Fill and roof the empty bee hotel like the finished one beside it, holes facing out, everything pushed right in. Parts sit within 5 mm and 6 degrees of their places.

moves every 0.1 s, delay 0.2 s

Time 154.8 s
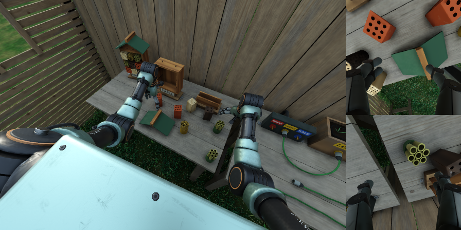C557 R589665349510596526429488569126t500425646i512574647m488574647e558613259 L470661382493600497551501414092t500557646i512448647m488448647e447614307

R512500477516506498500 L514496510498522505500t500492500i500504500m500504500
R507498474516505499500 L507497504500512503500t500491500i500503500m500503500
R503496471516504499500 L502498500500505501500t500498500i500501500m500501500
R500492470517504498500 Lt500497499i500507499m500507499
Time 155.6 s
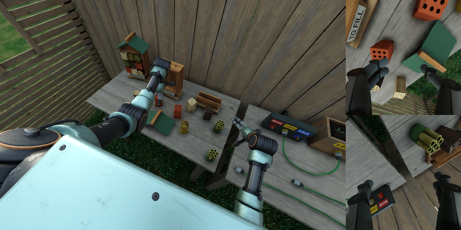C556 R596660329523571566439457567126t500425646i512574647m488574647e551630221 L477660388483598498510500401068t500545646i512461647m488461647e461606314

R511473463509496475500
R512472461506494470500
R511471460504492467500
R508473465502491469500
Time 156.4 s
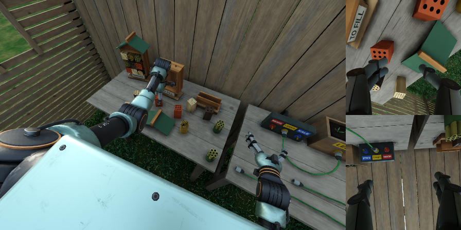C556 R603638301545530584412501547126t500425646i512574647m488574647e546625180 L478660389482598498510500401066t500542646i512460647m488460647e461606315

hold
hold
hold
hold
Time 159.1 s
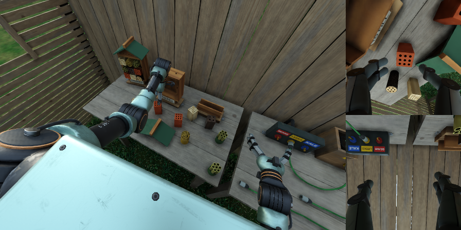C557 R603637299546528584411507546126t500425646i512574647m488574647e547624175 L477660388482598498510500401066t500542646i512459647m488459647e461605313

L498510496500503500500
L496523495500505500500
R500500502 L495528495
L495524497t500496500i500504500m500504500
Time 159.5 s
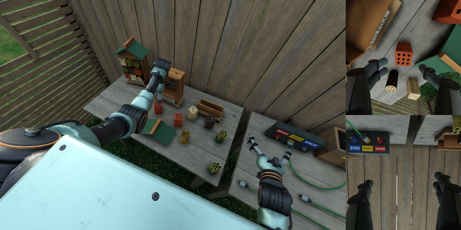C556 R603637300546527585411507546126t500425646i512574647m488574647e547624177 L477661388482598499509500400066t500542646i512459647m488459647e461607314

L496516498t500495500i500505500m500505500
L498510498t500491500i500509500m500509500
R500499498 L499505499t500488500i500512500m500512500
L500502499t500498500i500501500m500501500
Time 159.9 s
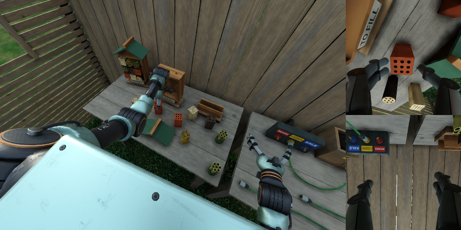C556 R603637300546528584411507546126t500425646i512574647m488574647e547624176 L475672387482598499506500400061t500540646i512462647m488462647e460609312

Lt500494498i500505499m500505499
Lt500487495i500510497m500510497
Lt500479493i500516496m500516496
L499498498t500482494
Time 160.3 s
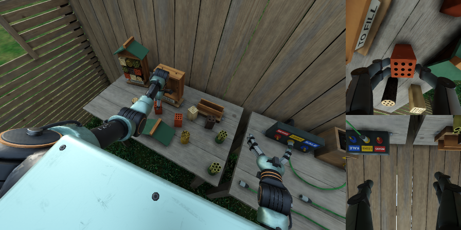C556 R603637300546528584411507546126t500425646i512574647m488574647e547624176 L475673387482598499506500400049t500533646i512467647m488467647e460608312

L499493499t500478493i500520495m500520495
L499488499500501499500
L501481500500502495500
L502478500500503491500
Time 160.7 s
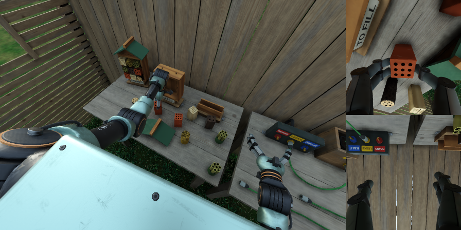C556 R603637300546528584411507546126t500425646i512574647m488574647e547624176 L475673386482598499506500400044t500530644i512468646m488468646e460609311

L503483502500506483500
L505493502500510476500
L506498502502511473500
L506499502505511472500
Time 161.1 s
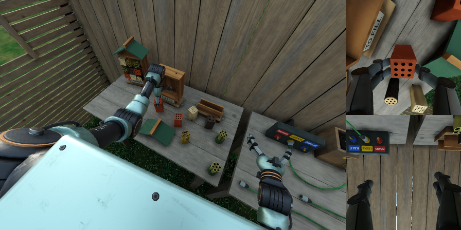C556 R603637300546528584411507546126t500425646i512574647m488574647e547624176 L476666387497600499500499400044t500530644i512469646m488469646e454610311

L506499500508510471500
L506500497510509472500
L505500495511506473500
L503500493511502473500
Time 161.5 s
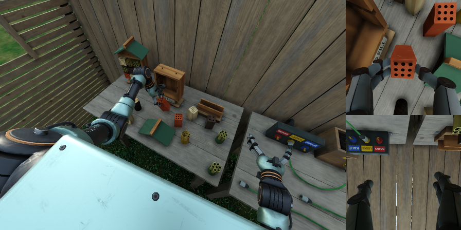C556 R603637299546528584411507546126t500425646i512574647m488574647e547624176 L480667388537593502485509401044t500530644i512469646m488469646e440612309

L501499492510498473500
L500499491509495474500
L498499491507491476500
L496500491506488476500
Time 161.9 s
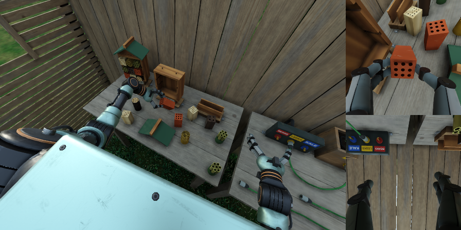C556 R603637300546528585411507546126t500425646i512574647m488574647e547624176 L483667386570570513488529405044t500530644i512469646m488469646e427616300

L493499493505484477500
L492500495504481478500
L490499498503478481500
L489499501502477484500
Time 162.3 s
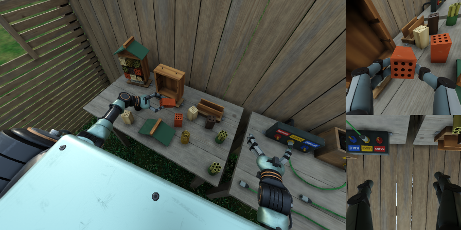C556 R603637300546528584411507546126t500425646i512574647m488574647e547624176 L481667384585541532517537409044t500530644i512469646m488469646e419619289

L486500504500475485500
L484501507498475485500
L482504509495475483500
L483505510493478483500
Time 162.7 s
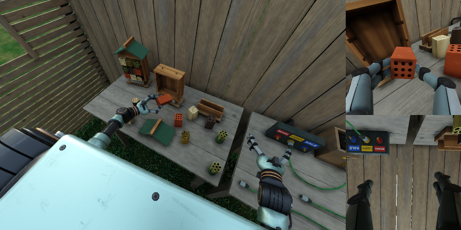C556 R603637300546528584411507546126t500425646i512574647m488574647e547624176 L476667386576520562555531422044t500530644i512469646m488469646e417623278

L485505508493482485500
L488503505495487488500
L492500502497492493500
L496498501499496496500
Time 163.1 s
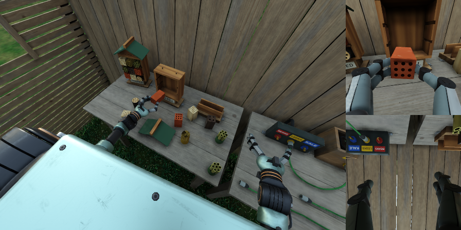C556 R603637300546528584411507546126t500425646i512574647m488574647e547624176 L467670390556512582582508443044t500530644i512469646m488469646e421625274

L499498500500498498500
hold
hold
hold
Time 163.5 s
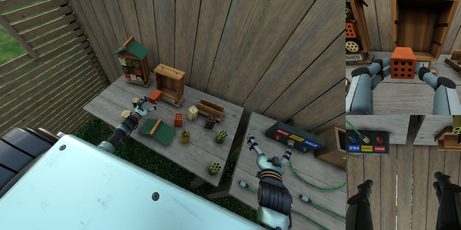C556 R603637300546528584411507546126t500425646i512574647m488574647e547624176 L465671392550512586587500450044t500530644i512469646m488469646e421626273

hold
hold
L501496499
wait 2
L500498498
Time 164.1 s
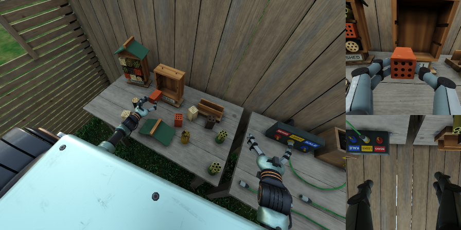C556 R603637300546528584411507546126t500425646i512574647m488574647e547624176 L465671392550512586587500450044t500530644i512469646m488469646e421626273

hold
L500498499501500499500
L502500500503501498500
L504501502505501497500
L505500504504500497500
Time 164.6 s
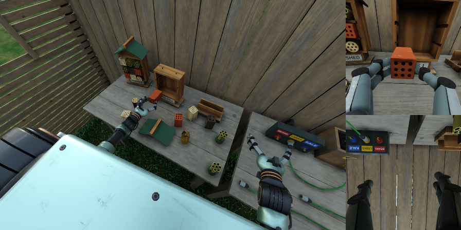C556 R603637300546528584411507546126t500425646i512574647m488574647e547624176 L465671392550511586587500450044t500530644i512469646m488469646e421626273

L506498507
L506497508
L506498509501500499500
L507498512
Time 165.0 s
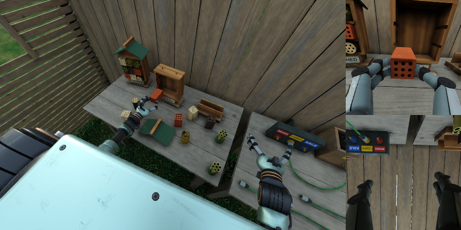C556 R603637300546528584411507546126t500425646i512574647m488574647e547624176 L467671394551506586586499449044t500530644i512469646m488469646e426626277

L509497516
L510497519
L510498520
L510499518
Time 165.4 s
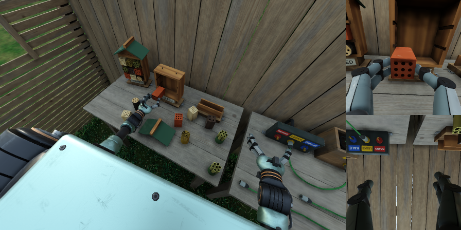C556 R603637300546528584411507546126t500425646i512574647m488574647e547624176 L470671400551505586586499449044t500530644i512469646m488469646e430625283

L510499517
L508498513
L506498509
L503498504
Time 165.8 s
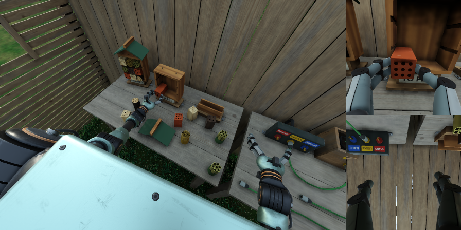C556 R603637300546528584411507546126t500425646i512574647m488574647e547624176 L475672408551505586586499449044t500530644i512469646m488469646e437622294

L501498501
hold
hold
L500499500
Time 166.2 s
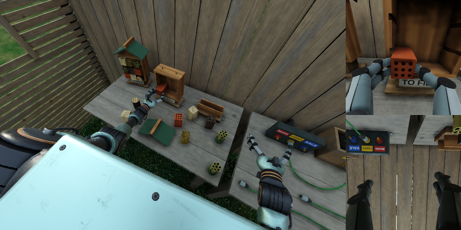C556 R603637300546527584411507546126t500425646i512574647m488574647e547624177 L476672411551505586586499449044t500530644i512469646m488469646e440620298

hold
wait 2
L501498500500500500500t500481495i500517496m500516497
L501498501499500501500t500492498i500507498m500507499
Lt500501500i500499500m500499500
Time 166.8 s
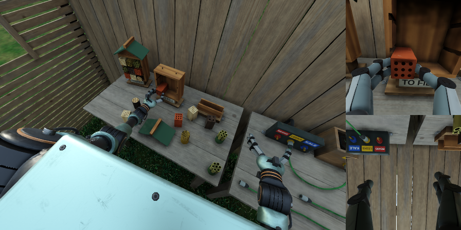C556 R603637300546528584411507546126t500425646i512574647m488574647e547624177 L476672411551505586586499449044t500530644i512469646m488469646e440620298

Lt500502500i500498500m500498500
Lt500502500i500497500m500497500
L500499499t500503500i500496500m500497500
L497499493501500499500m500497500
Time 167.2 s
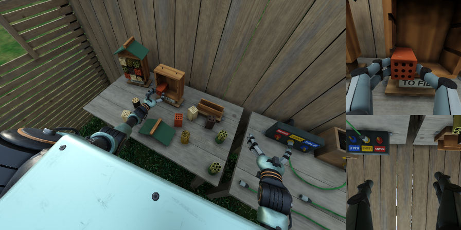C556 R603637300546528584411507546126t500425646i512574647m488574647e547624177 L476671412551506586586500449048t500533645i512467646m488467646e440620298

L493499486t500504500i500496500m500496500
L490500480501500499500t500507500i500494500m500494500
L488499478501500500500t500506501m500495501
L489497476501502503500m500496501
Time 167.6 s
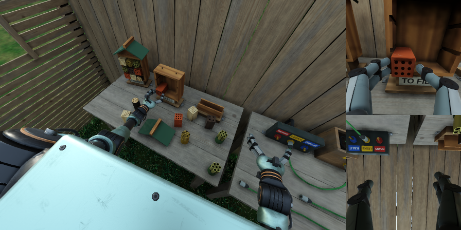C556 R603637300546528584411507546126t500425646i512574647m488574647e547624176 L474671408551505586586499449055t500536645i512464646m488464646e438622294

L492494475503506506500t500495501i500505501m500505501
L498489474506512512500t500488500i500512500m500512500
L504483474508518519500t500488500m500512500
L505480474510523522500t500488500i500512500m500512500
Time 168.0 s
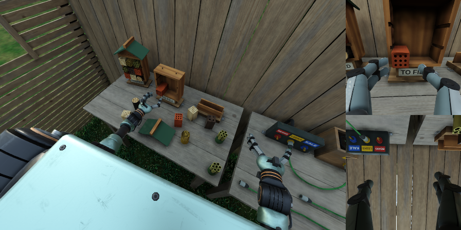C556 R603637300546528584411507546126t500425646i512574647m488574647e547624176 L471670398556506583583506444060t500539646i512462646m488462647e429625284

L503479476510526522500
L501479479508527521500t500494499i500505500m500505499
L499479483506528520500t500497500m500503500
L498482486504527522500t500496499i500502499m500503499
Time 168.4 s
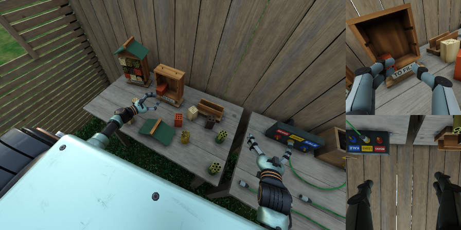C556 R603637300546528585411507546126t500425646i512574647m488574647e547624177 L473662387577517561552538424034t500525646i512475647m488475647e416622279

L497486489502524524500t500488497i500509498m500509498
L497491492500518520500t500498500i500502500m500502500
L498494496499511513500t500491497i500507498m500507498
L499497497499505506500t500505502i500499501m500498501
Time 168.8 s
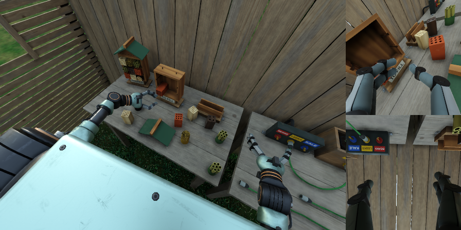C556 R603637300546528584411507546126t500425646i512574647m488574647e547624176 L472656381585542532507552415021t500518644i512479645m488480645e407615285

L500498498
hold
L500499499500500500500
hold
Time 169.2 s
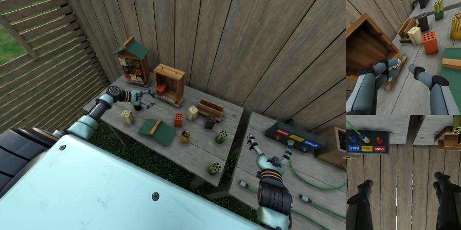C556 R603637300546528584411507546126t500425646i512574647m488574647e547624176 L471656380583549526497551414023t500520645i512480646m488480646e406613289

B500498493
B501495482
B503491469
B504488456
B504484445
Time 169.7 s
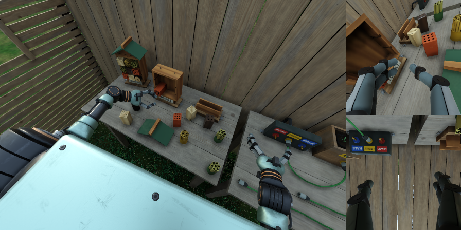C556 R604637300546528584411507546126t500425646i512574647m488574647e548624176 L472656380583549525497550414025t500522646i512480646m488480646e407613289

B504482437
B504480431
B504479426
B505479424
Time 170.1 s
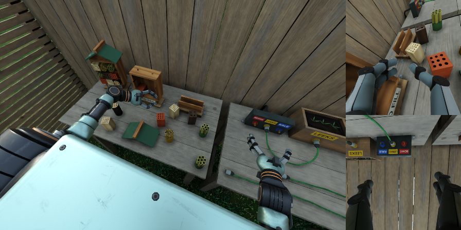C556 R604637300546528584411507546126t500425646i512574647m488574647e548624176 L472656380583549525497550414025t500522646i512480646m488480646e407613288

B505479425
B504480428
B504481433
B504485443
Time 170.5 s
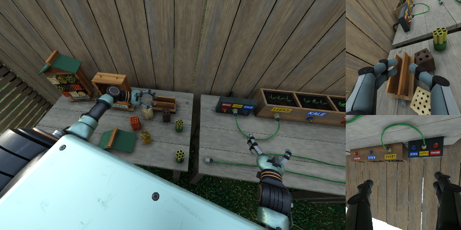C556 R603637300546528585411507546126t500425646i512574647m488574647e547624176 L471656380583549525497551414025t500522646i512480646m488479646e406613289

L499498498 B503487452
B502490463
B502493475
B501497488
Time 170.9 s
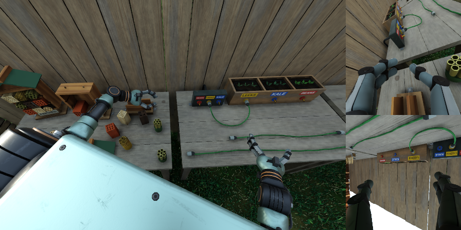C556 R603637300546528585411507546126t500425646i512574647m488574647e546624176 L471656380583549525496551414025t500522646i512480646m488479646e405613289

hold
hold
hold
hold
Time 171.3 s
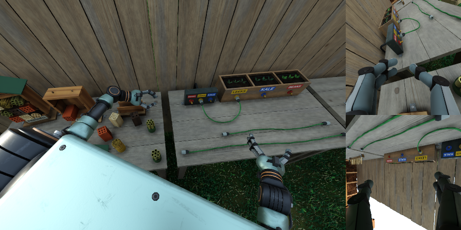C556 R603637300546528585411507546126t500425646i512574647m488574647e547624176 L471656380583549526496551414025t500522646i512480646m488479646e406613289

hold
L495500502499501506500
L487501507496502513500
L477503513493501521500
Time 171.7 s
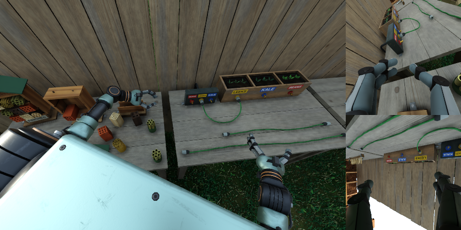C556 R603637300546528584411507546126t500425646i512574647m488574647e547624177 L471656380583549525497550414025t500522646i512480646m488479646e407613289

L468505518490498526500
L460506523487492528500
L457507523484487527500
L460506519483484524500
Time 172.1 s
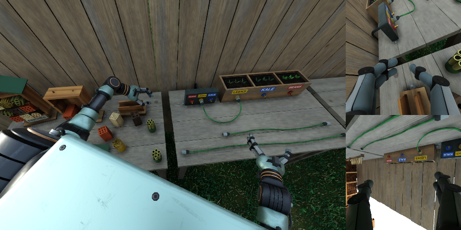C556 R603637300546528584411507546126t500425646i512574647m488574647e547624177 L462658386566573519483539409025t500522646i512480646m488479646e409610297

L463504516483481522500
L471502511486482518500
L480500506490486514500
L489500502494491509500
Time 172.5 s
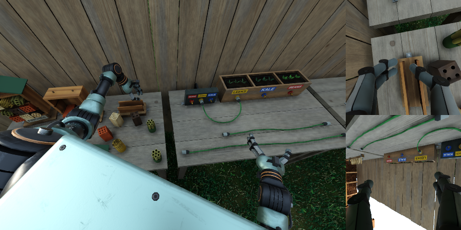C556 R603637300546528584411507546126t500425646i512574647m488574647e547624176 L443662395532594509496511401025t500522646i512480646m488479646e419604310

L495499500497496505500
hold
hold
hold
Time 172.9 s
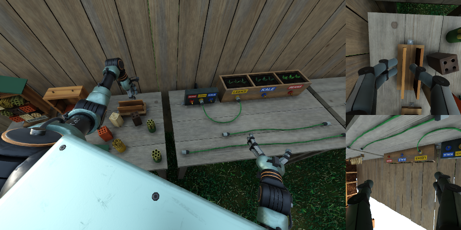C556 R603637300546528584411507546126t500425646i512574647m488574647e547624176 L436662397518598502510500401025t500522646i512480646m488479646e424601316

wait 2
L500500498500499500500
hold
L500499498500500500500
L500498499
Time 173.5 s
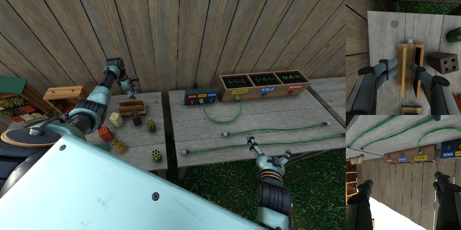C556 R603637300546528584411507546126t500425646i512574647m488574647e547624176 L436663397517598502511500401025t500522646i512480646m488479646e424601316

hold
L501500499
L503510498
L505521498
L505524499
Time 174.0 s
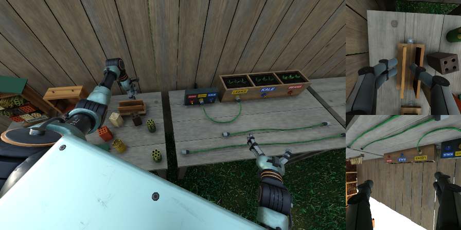C556 R603637300546528584411507546126t500425646i512574647m488574647e547624176 L436664397517598502511500401025t500522646i512480646m488479646e425601316

L505523499t500496500i500503500m500503500
L503517499t500495500i500504500m500504500
L503510499t500495500
L502504499t500495500i500504500m500504500
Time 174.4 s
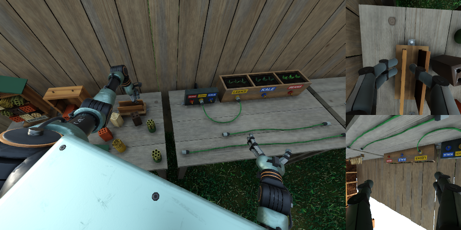C556 R603637300546528584411507546126t500425646i512574647m488574647e547624176 L438674397517598502511500401023t500520646i512481646m488480646e429601317

L500502498t500495500i500504500m500504500
Lt500495500i500504500m500504500
L500499499t500495500i500504500m500504500
Lt500495500i500504500m500504500
